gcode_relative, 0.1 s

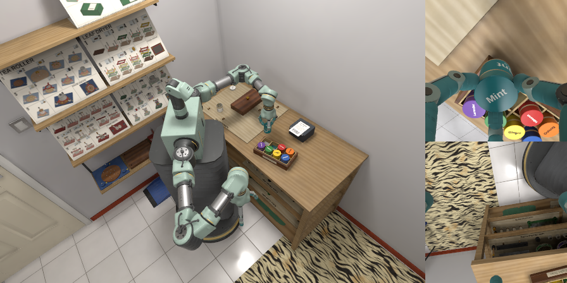R 299 -399 259, 0 0 -100, 0 100 0, 142, tips 0 -82 147, 71 41 147, -71 41 147. L 479 189 151, 0 0 -100, 87 50 0, 41, tips 0 29 145, 26 -14 146, -23 -14 145. Base. Camera 339 -880 1306, -14 63 -76, 99 4 -14

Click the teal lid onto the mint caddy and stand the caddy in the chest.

T1 G91 G1 X0.0 Y-0.4 Z-0.1
T2 G91 G1 X7.2 Y-16.8 Z-2.1 A-0.3 B-0.1 C0.3 S26.3
